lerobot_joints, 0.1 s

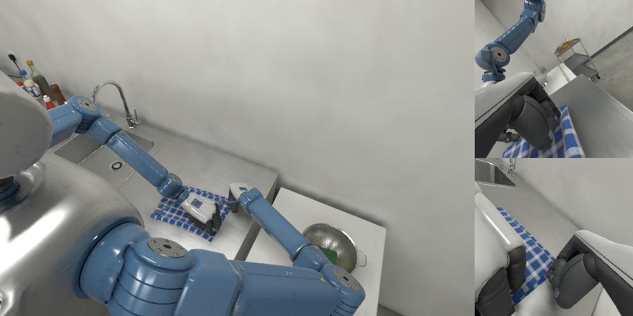R joints 41 48 -76 105 39 -37 39, 630 -121 76, -7 20 -98, 87 50 4, 0, tips 30 62 114, 26 57 172, 9 62 106, -14 57 94, -31 55 85. L joints 69 29 -121 105 6 -1 51, 465 -108 82, -1 -35 -94, 0 94 -35, 0, tips 30 -63 114, 24 -67 177, 9 -62 105, -15 -58 94, -31 -55 85. Torso joints 636. Camera -10 -437 1149, 63 29 -72, 45 -89 3
{"right_j1.pos": 41.0, "right_j2.pos": 48.3, "right_j3.pos": -75.8, "right_j4.pos": 104.7, "right_j5.pos": 39.0, "right_j6.pos": -36.5, "right_j7.pos": 39.3, "right_grip.pos": 0, "right_thumb_x.pos": 30.0, "right_thumb_y.pos": 62.4, "right_thumb_z.pos": 114.0, "right_index_x.pos": 26.3, "right_index_y.pos": 57.4, "right_index_z.pos": 172.4, "right_middle_x.pos": 8.9, "right_middle_y.pos": 61.6, "right_middle_z.pos": 105.6, "right_ring_x.pos": -14.0, "right_ring_y.pos": 56.8, "right_ring_z.pos": 94.1, "right_little_x.pos": -31.4, "right_little_y.pos": 54.9, "right_little_z.pos": 85.2, "left_j1.pos": 69.1, "left_j2.pos": 28.6, "left_j3.pos": -121.2, "left_j4.pos": 104.8, "left_j5.pos": 6.4, "left_j6.pos": -1.3, "left_j7.pos": 51.3, "left_grip.pos": 0, "left_thumb_x.pos": 30.0, "left_thumb_y.pos": -62.7, "left_thumb_z.pos": 114.0, "left_index_x.pos": 24.5, "left_index_y.pos": -67.3, "left_index_z.pos": 176.6, "left_middle_x.pos": 8.6, "left_middle_y.pos": -61.7, "left_middle_z.pos": 105.3, "left_ring_x.pos": -14.6, "left_ring_y.pos": -57.5, "left_ring_z.pos": 94.4, "left_little_x.pos": -31.2, "left_little_y.pos": -54.9, "left_little_z.pos": 84.6, "t1.pos": 636.4}

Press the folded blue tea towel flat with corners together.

{"right_j1.pos": 41.2, "right_j2.pos": 48.0, "right_j3.pos": -75.9, "right_j4.pos": 104.1, "right_j5.pos": 39.3, "right_j6.pos": -36.3, "right_j7.pos": 39.0, "right_grip.pos": 0, "right_thumb_x.pos": 29.6, "right_thumb_y.pos": 63.0, "right_thumb_z.pos": 113.9, "right_index_x.pos": 25.4, "right_index_y.pos": 62.8, "right_index_z.pos": 174.3, "right_middle_x.pos": 8.8, "right_middle_y.pos": 61.3, "right_middle_z.pos": 106.3, "right_ring_x.pos": -14.2, "right_ring_y.pos": 56.5, "right_ring_z.pos": 94.5, "right_little_x.pos": -31.5, "right_little_y.pos": 55.0, "right_little_z.pos": 85.2, "left_j1.pos": 69.1, "left_j2.pos": 28.5, "left_j3.pos": -121.2, "left_j4.pos": 104.8, "left_j5.pos": 6.4, "left_j6.pos": -1.4, "left_j7.pos": 51.3, "left_grip.pos": 0, "left_thumb_x.pos": 30.6, "left_thumb_y.pos": -62.6, "left_thumb_z.pos": 114.3, "left_index_x.pos": 24.2, "left_index_y.pos": -68.4, "left_index_z.pos": 177.3, "left_middle_x.pos": 8.6, "left_middle_y.pos": -61.7, "left_middle_z.pos": 105.3, "left_ring_x.pos": -14.6, "left_ring_y.pos": -57.6, "left_ring_z.pos": 94.3, "left_little_x.pos": -31.0, "left_little_y.pos": -54.9, "left_little_z.pos": 84.5, "t1.pos": 636.2}
